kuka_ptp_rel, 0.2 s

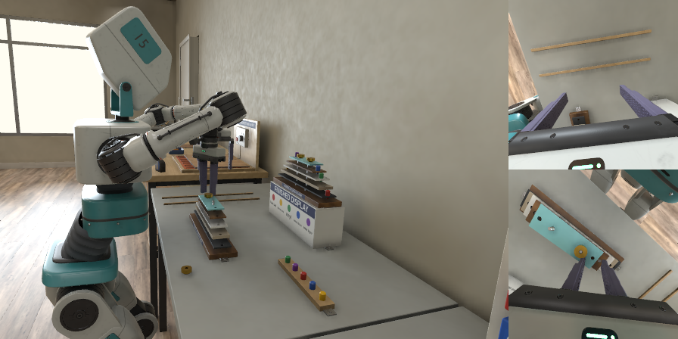R joints 118 11 -102 102 -63 78 -119, 362 17 141, 0 1 -100, -42 91 1, 39. L joints 114 50 -99 96 -74 98 -50, 470 269 178, 0 0 -100, 100 -9 0, 128. Torso joints 303. Base. Camera -4 -1174 477, 41 89 -20, 91 -41 4

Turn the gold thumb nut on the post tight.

R: PTP_REL {A1 0.07, A2 2.51, A3 -0.20, A4 1.88, A5 -0.44, A6 0.23, A7 -0.56}
R: GRIP(40.1)
L: PTP_REL {A1 0.04, A2 0.15, A3 0.02, A4 0.13, A5 0.00, A6 0.00, A7 0.00}
